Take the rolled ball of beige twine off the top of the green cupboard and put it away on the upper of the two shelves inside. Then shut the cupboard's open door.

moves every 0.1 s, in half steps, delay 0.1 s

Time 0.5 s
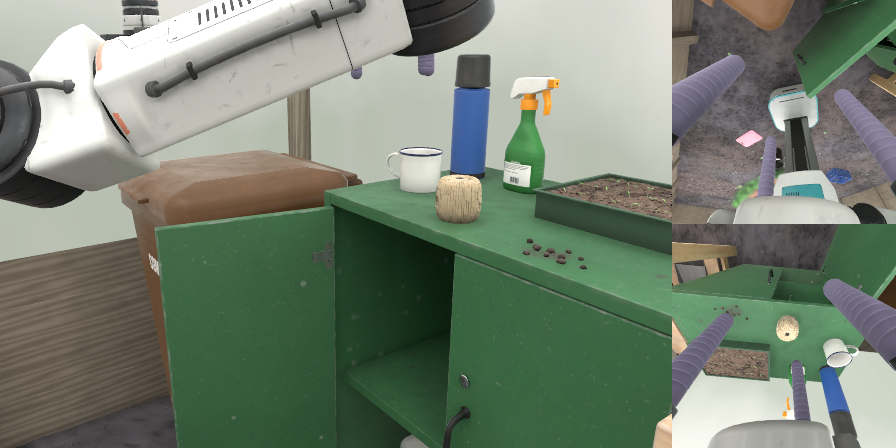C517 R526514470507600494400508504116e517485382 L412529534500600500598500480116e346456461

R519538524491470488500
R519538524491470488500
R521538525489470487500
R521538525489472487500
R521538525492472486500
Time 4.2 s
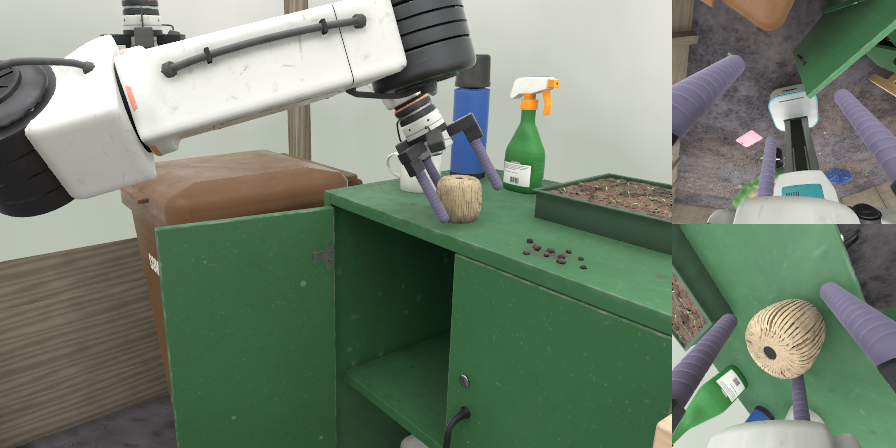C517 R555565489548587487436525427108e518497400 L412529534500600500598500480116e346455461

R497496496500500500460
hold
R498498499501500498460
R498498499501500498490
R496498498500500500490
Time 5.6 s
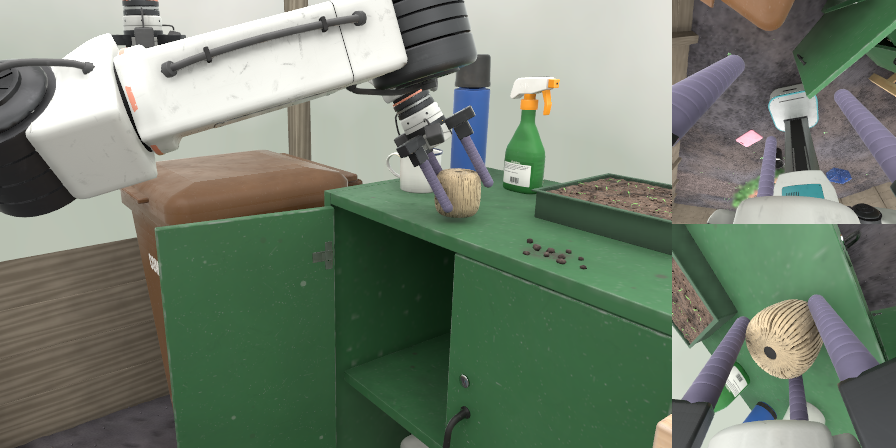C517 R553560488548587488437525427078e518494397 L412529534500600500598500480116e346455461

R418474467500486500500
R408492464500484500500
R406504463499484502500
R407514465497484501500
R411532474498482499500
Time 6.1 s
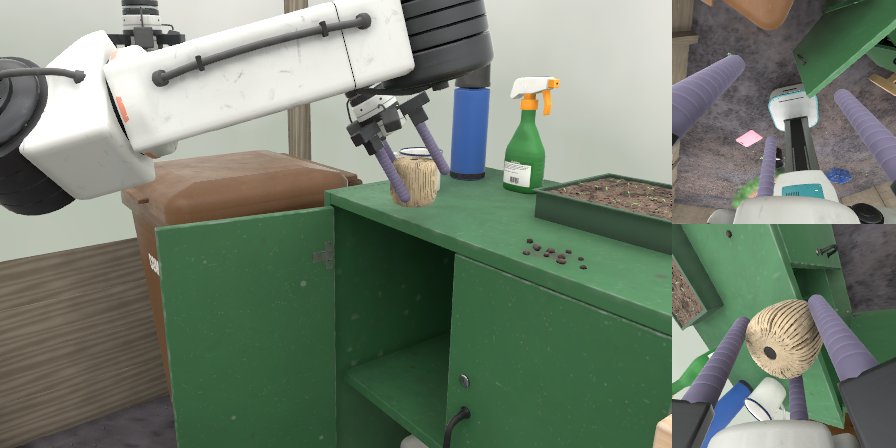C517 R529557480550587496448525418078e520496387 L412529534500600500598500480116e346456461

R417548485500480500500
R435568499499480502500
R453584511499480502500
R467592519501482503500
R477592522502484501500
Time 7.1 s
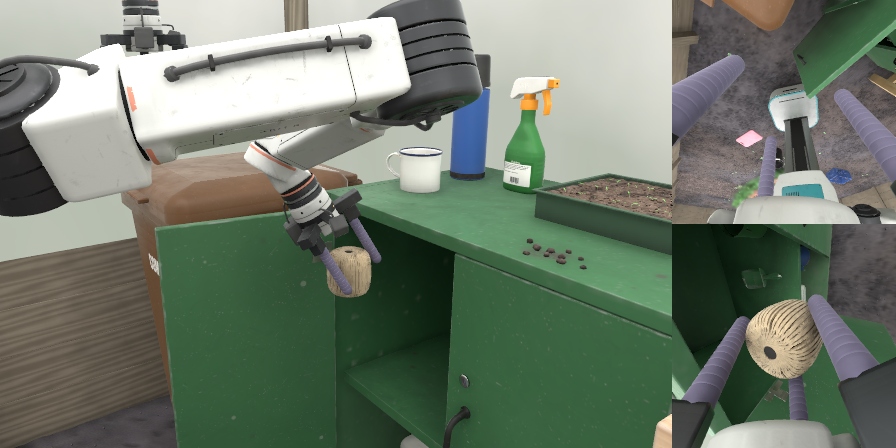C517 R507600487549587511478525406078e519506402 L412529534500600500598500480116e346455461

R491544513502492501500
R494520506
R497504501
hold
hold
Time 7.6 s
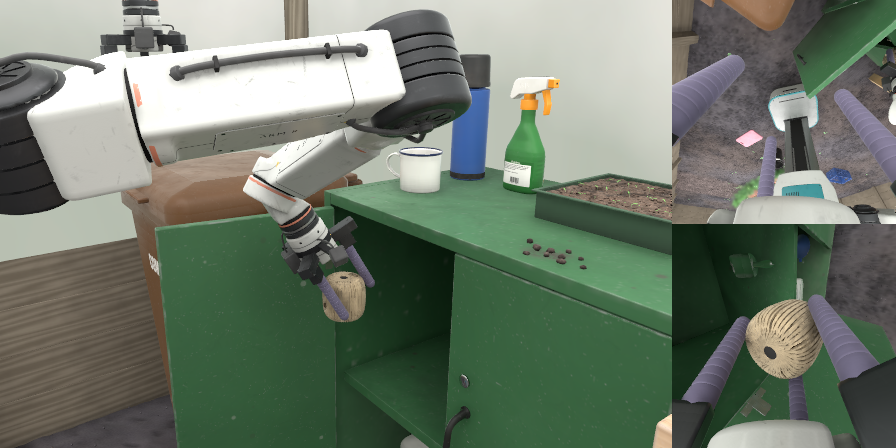C517 R506609489548587514483525405078e518508405 L412529534500600500598500480116e346455461

hold
hold
hold
R500496500
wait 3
R496516503500494500500
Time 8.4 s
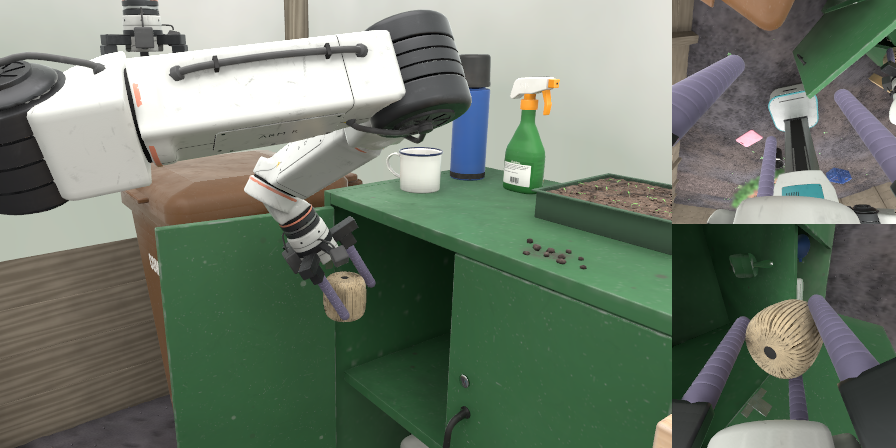C517 R506609490548587514483525405078e518508405 L412529534500600500598500480116e346455461

R497540510500488500500
R498564517500484500500
R496580523500480500500
R501588528501478498500
R508588532503476499500
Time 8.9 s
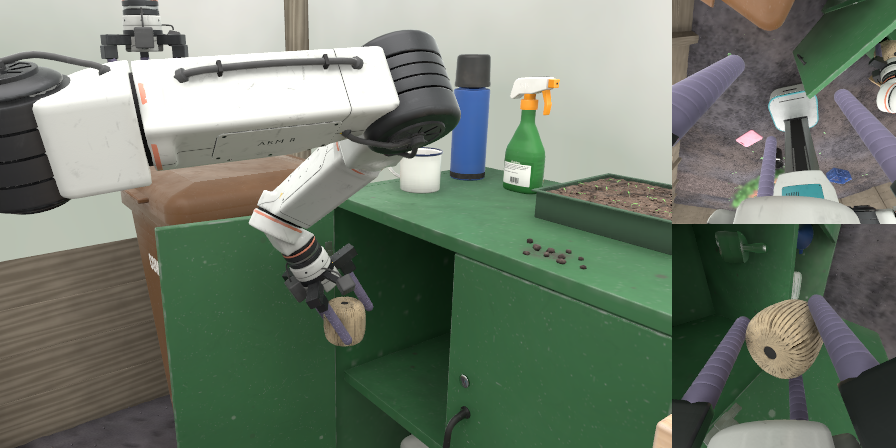C517 R506628495545587521498524403078e516514413 L412529534500600500598500480116e346455461

R518584537502476501500
R530578541502480501500
R542568548502488501500
R553558549
R563546552
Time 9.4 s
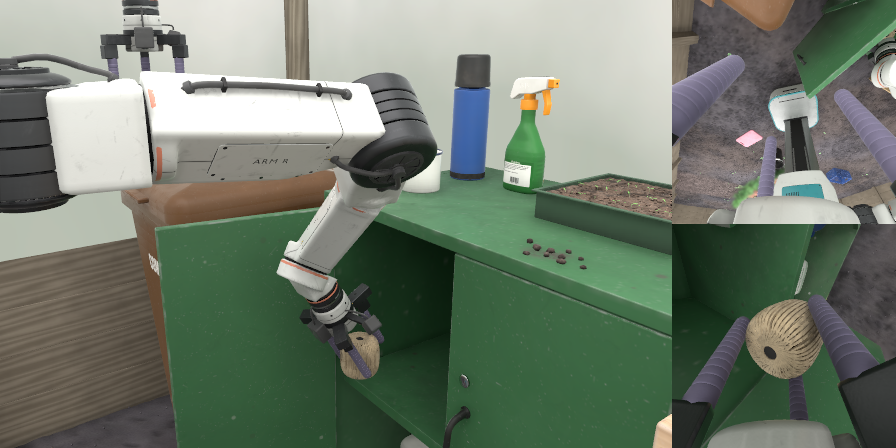C517 R516650507542587527511524404078e511526422 L412529534500600500598500480116e346455461

R569538553
R569532553
R566530550
R558528543
R549526536
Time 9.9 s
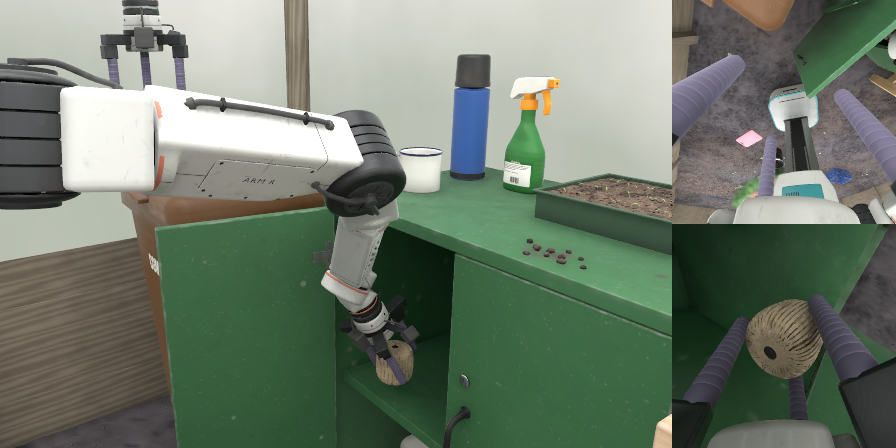C517 R535661521541587527511525404078e503538431 L412529534500600500598500480116e346455461

R534524525
R517524514
R509524505
R504522502501500498522
R500514500
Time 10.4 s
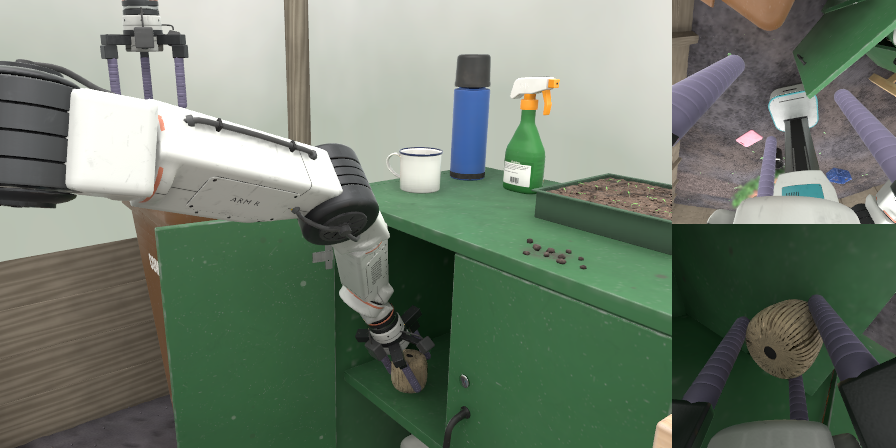C517 R541669525542587527511525404078e496548436 L412529534500600500598500480116e346455461

hold
hold
hold
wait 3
R497494496
hold
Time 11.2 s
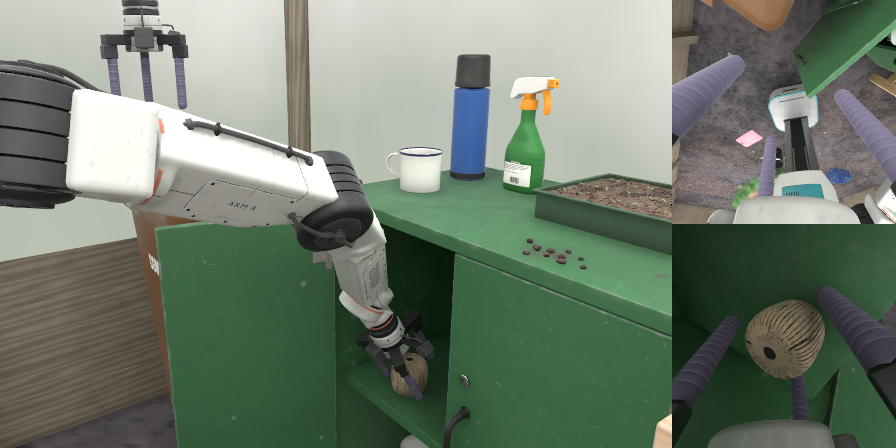C517 R541670525542587527511525404100e496548436 L412529534500600500598500480116e346455461

hold
hold
R487476491
R476454485
R470436479
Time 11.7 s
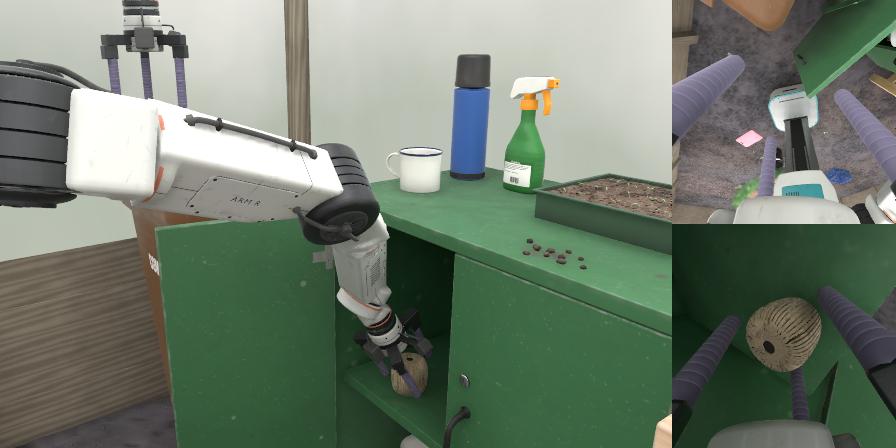C517 R538665524542586528511525404100e500543434 L412529534500600500598500479116e346455461

R464430474
R453428470497496501488
R437432466495492502500
R426436460494488503477
R420438459494484503500
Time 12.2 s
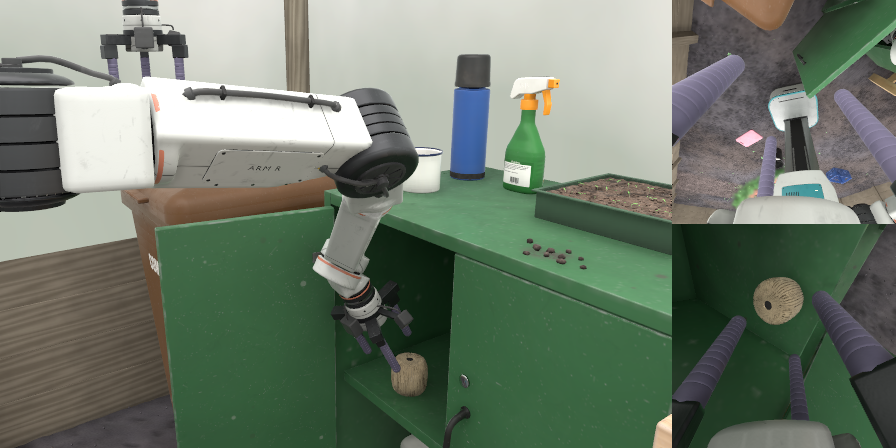C517 R524647515539588528517523404076e510525425 L412529534500600500598500480116e346455461

R419438456492484502486
R420434459491484504500
R423428462491484504488
R426422464492484502500
R430418469492482502490
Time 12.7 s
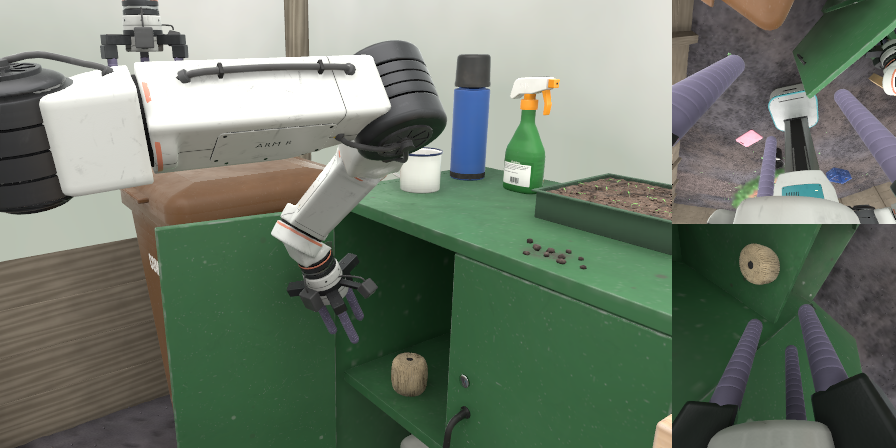C517 R503629505533590528531518407051e515513415 L412529534500600500598500480116e346455461

R436412474491482504500
R444408477491484504492
R447406480492484502500
R449404481492484502491
R448402483491484504500
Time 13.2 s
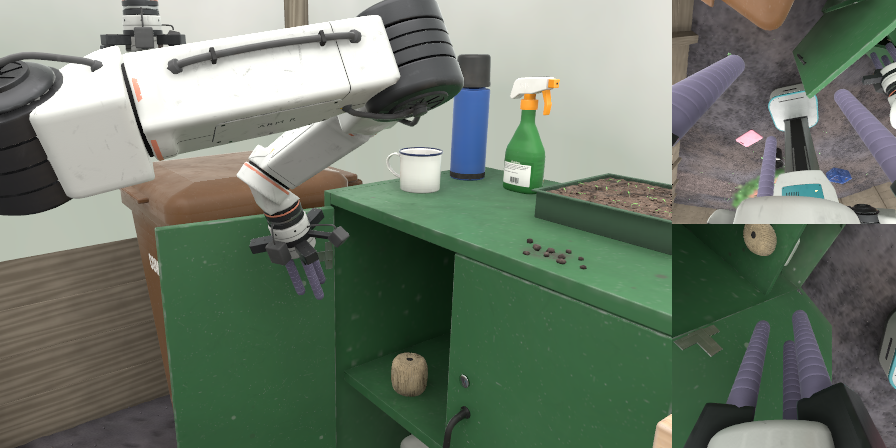C517 R487604500525593527545513412025e517501406 L412529534500600500598500480116e346456461

R447402485493484505490
R445404493492482502500
R442408507492482502500
R436414525492484502500
R435424544492484502500
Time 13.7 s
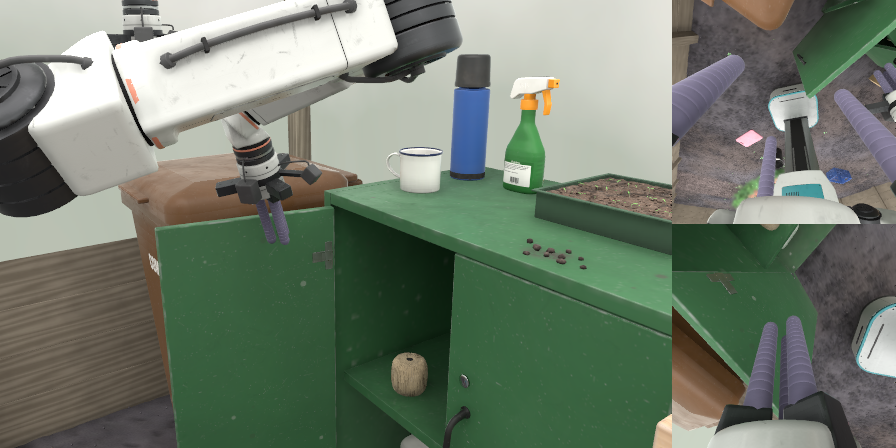C517 R472579501518595524558509419015e513490407 L412528534500600500598500480116e346456461

R433436559491482504500
R437454570493482505500
R442470582494482503500
R446492587494484503500
R450516587495484504500
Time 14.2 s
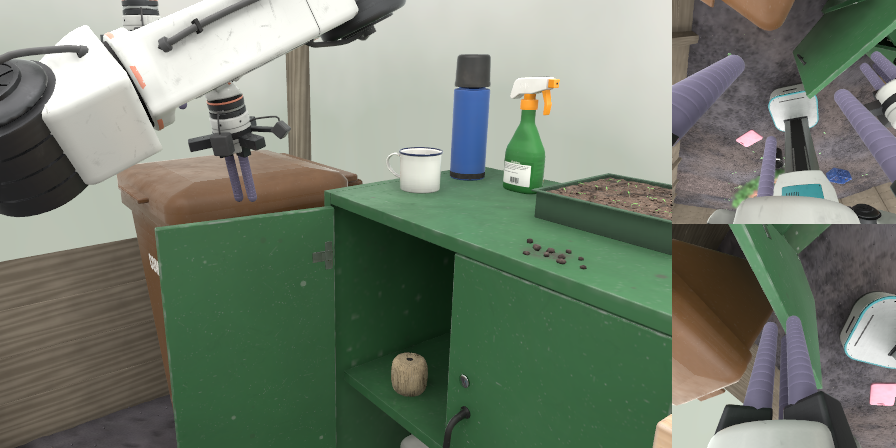C517 R456569521512597519571505429015e499483428 L412528534500600500598500479116e346455461

R464544569498486504500
R482574538
R493580512
R500566500503500499500
R501540498
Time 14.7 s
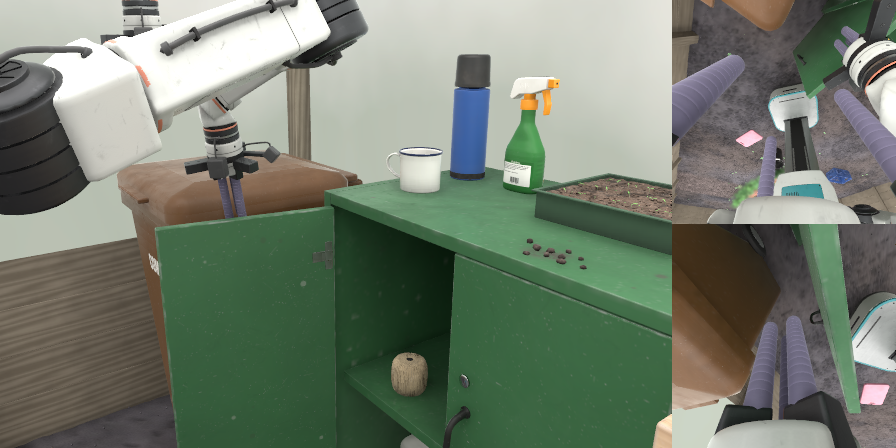C517 R451586532509598518575505434015e493492440 L412529534500600500598500480116e346455461

R499516497
R498502499
hold
hold
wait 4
R507498479500502500500
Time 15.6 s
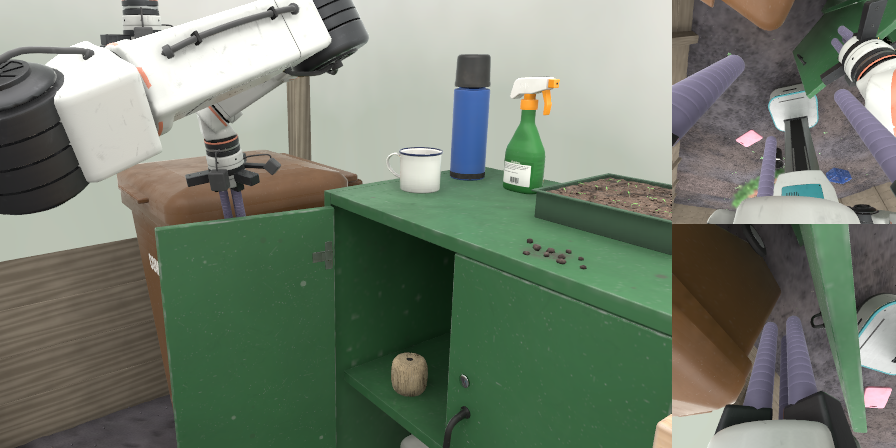C517 R451588532509598519575506434015e493493440 L412529534500600500598500480116e346455461

R513500459500504500500
R517498448502508501500
R517496443504514500500
R522498430504522500500
R529498422506526501500
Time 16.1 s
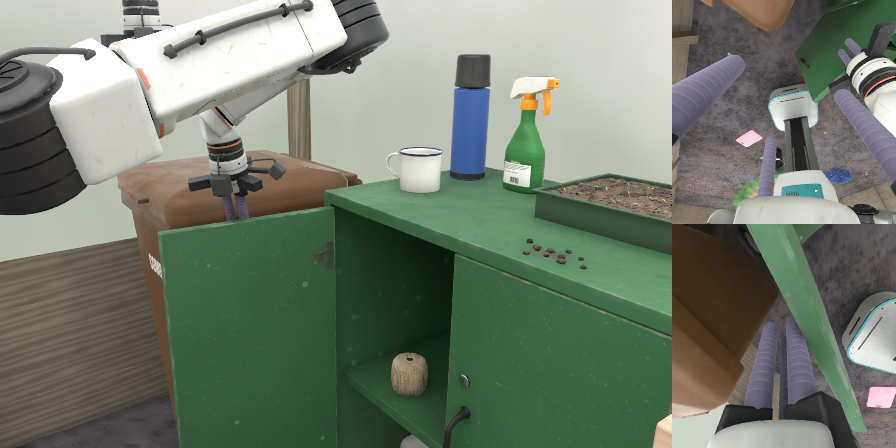C517 R456589520511597520569508428015e502492429 L412529534500600500598500480116e346455461

R540498419507528499500
R549498422507528499500
R558498427506528501500e548524421
R566498433504528500500
R575498438505528498500
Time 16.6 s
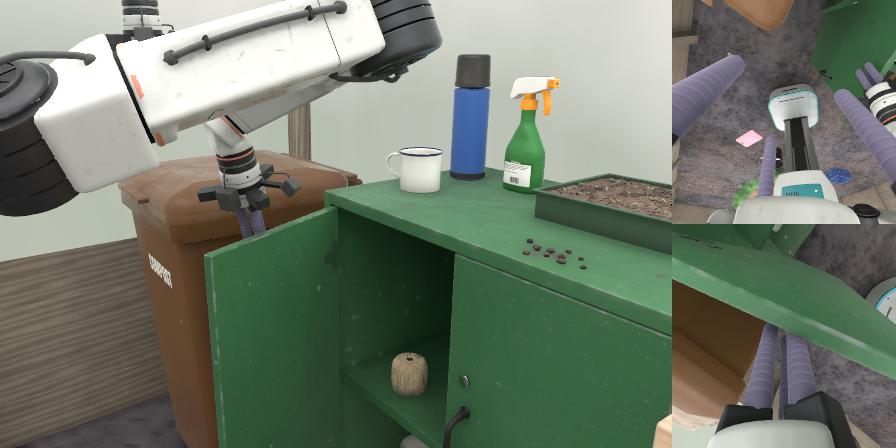C517 R469588499515596524547514413015e515496406 L412528534500600500598500480116e346455461

R580496446507528499500
R585498453507530499500
R587498461507530499500
R584498471507528499500
R581498481507526499500
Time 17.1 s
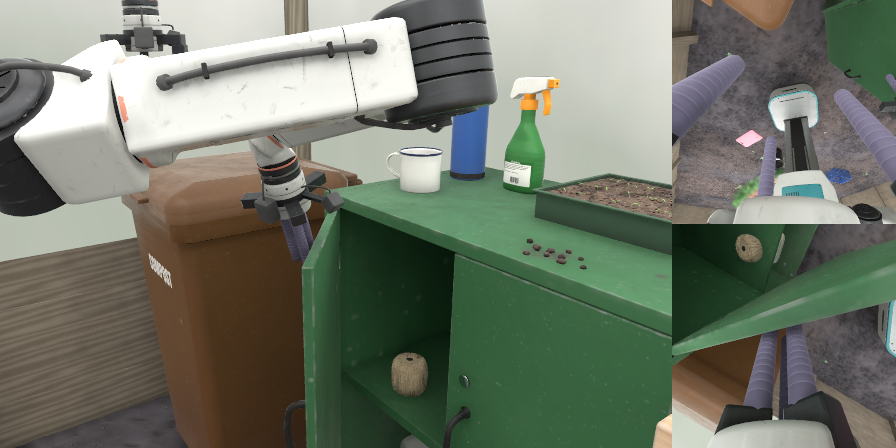C517 R492589485521594526522521405015e522507382 L412528534500600500598500480116e346455461

R577496488507522499500
R573496492505520498500
R566496500505518498500
R560498503505518498500
R554498505505516498500
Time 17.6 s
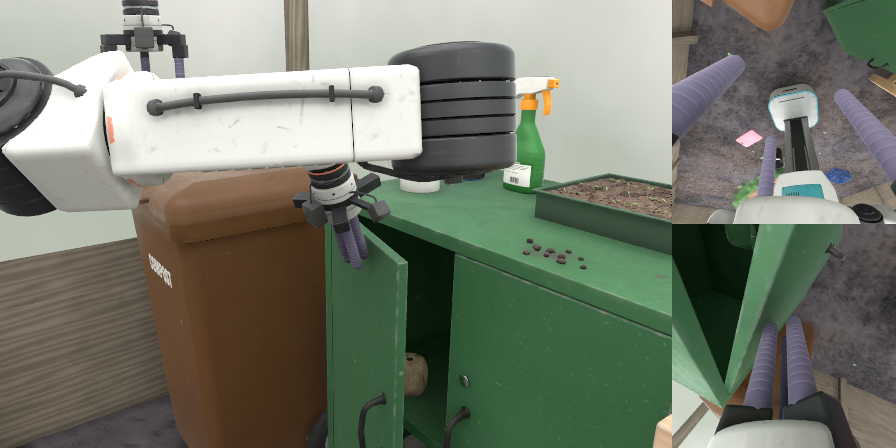C517 R512588483526593527502527404015e523514373 L412529534500600500598500480116e346455461

R546496507505512498500
R541496509503510499500
R536496508503510499500
R528496506503508499500
R520496504503506499500
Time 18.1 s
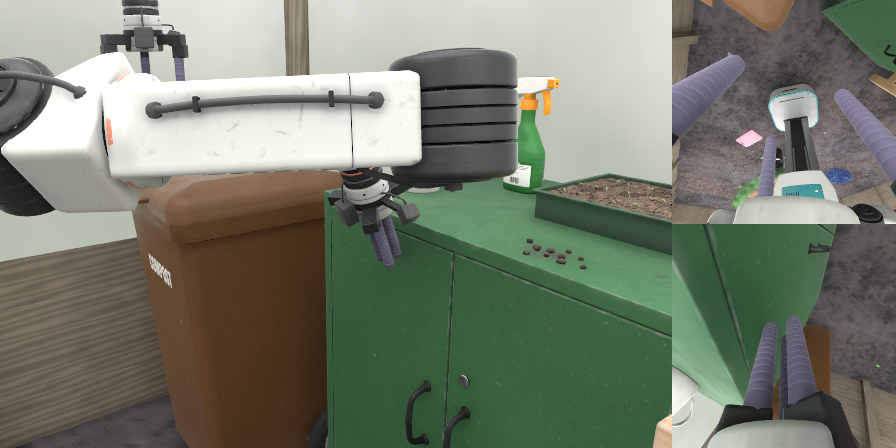C517 R525588485530592527492530405015e523514373 L412529534500600500598500480116e346455461

R510496503
hold
hold
hold
R488488489
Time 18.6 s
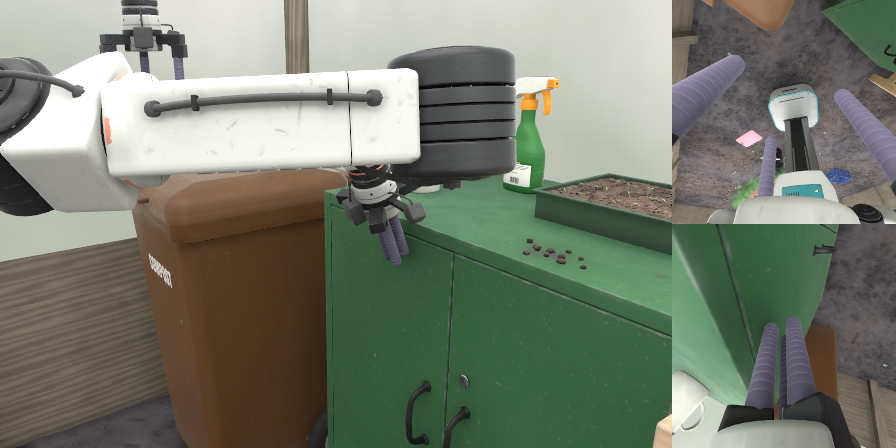C517 R526588486530592527490531405013e523514373 L412528534500600500598500480116e346456461

R468478476501500498526
R444468460
R431458451500500500540
R425456445500500500540
R423456444498500499540
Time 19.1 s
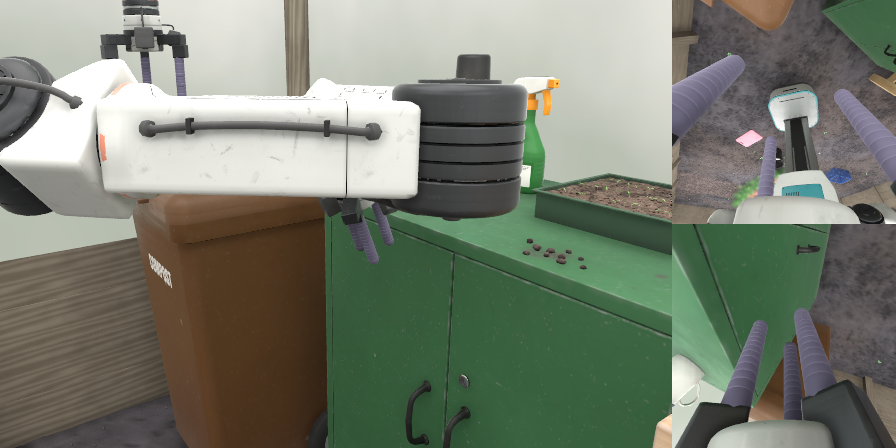C517 R512580476530591528490532406057e522521364 L412528534500600500598500480116e346455461

R427458446498500499540
R431460451499500502540
R444470460499500502520
R461478472
R479488484
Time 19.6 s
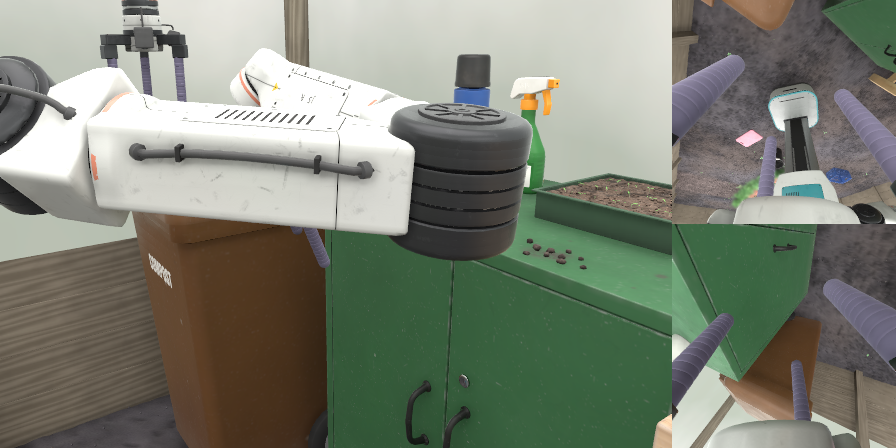C517 R496571465530591528490532406116e521524360 L412528534500600500598500480116e346456461

hold
hold
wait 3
R496496498
hold
R496498500
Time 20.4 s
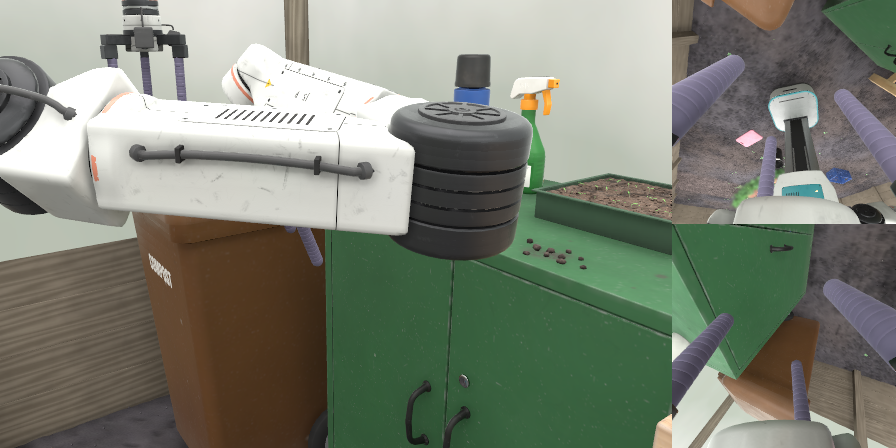C517 R495570464530591527490531406116e521524361 L412529534500600500598500480116e346456461

hold
hold
hold
hold
hold
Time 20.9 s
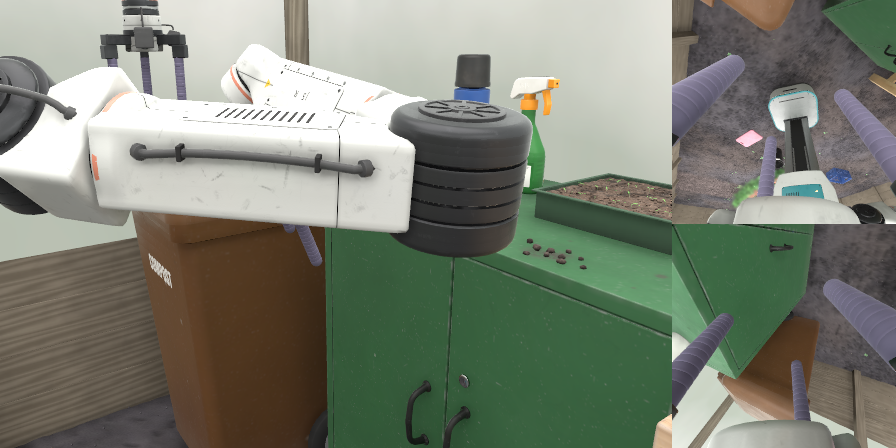C517 R495571464530591527490531406116e521524361 L412529534500600500598500480116e346456461

hold
hold
hold
hold
hold
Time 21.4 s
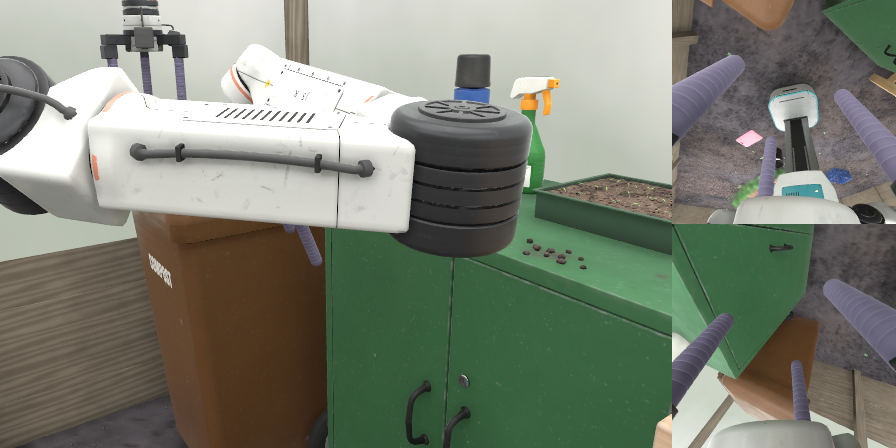C517 R495571464530591527490531406116e521524361 L412529534500600500598500480116e346456461

done
